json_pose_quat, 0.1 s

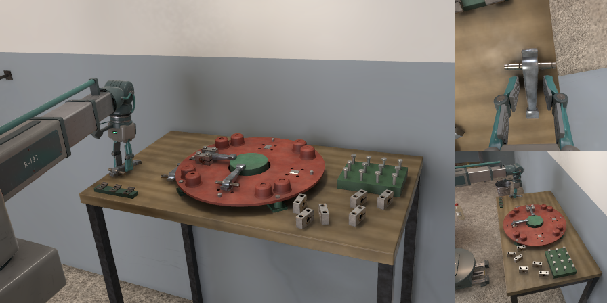R 679 151 843, -16 3 -99, 16 99 0, 36. Camera -374 -805 1468, 80 44 -41, 44 -89 -9
{"arm": {"position": [0.679, 0.151, 0.843], "rotation": [0.083, -0.081, -0.993, -0.007], "gripper": 0.036}}

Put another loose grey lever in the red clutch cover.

{"arm": {"position": [0.679, 0.151, 0.842], "gripper": 0.010}}
